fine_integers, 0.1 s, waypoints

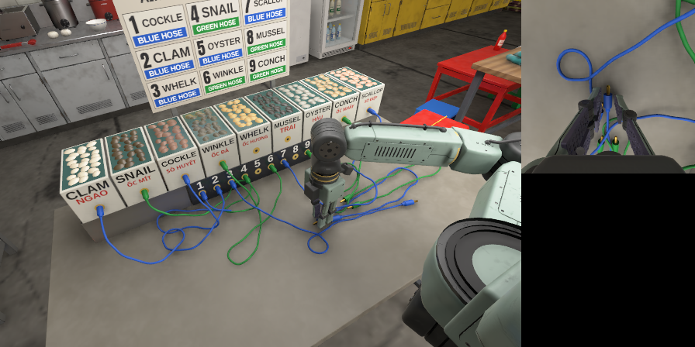R 572 -65 28, 0 -3 -100, 100 7 0, 22. Base. Camera 213 266 608, 68 -31 -67, -47 -88 -6
57244,-6495,2818,21243,22823,-320,2155,0,0,0

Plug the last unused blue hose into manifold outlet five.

57419,-9113,2813,21249,22904,-255,2153,-12,-15,-2
